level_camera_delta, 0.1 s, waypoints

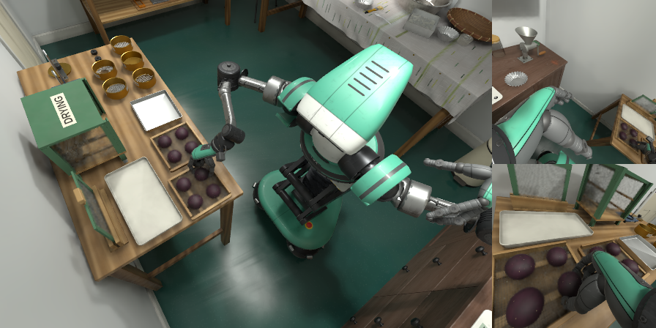R -105 869 464, -6 95 -31, -98 0 19, 34, tips 15 11 124, 15 76 125, 7 44 64, -10 42 57, -22 42 52. L 430 459 226, -73 63 26, 13 -24 96, 96, tips 15 12 123, 21 -106 124, 4 -106 125, -13 -107 122, -28 -104 102. Base. Camera 891, 7 86 50, 100 -8 0

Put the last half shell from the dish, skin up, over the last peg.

R500500500500499500502t500498500i500502500m500499501r501499500l501499501 L500500500500500500500 B500500500
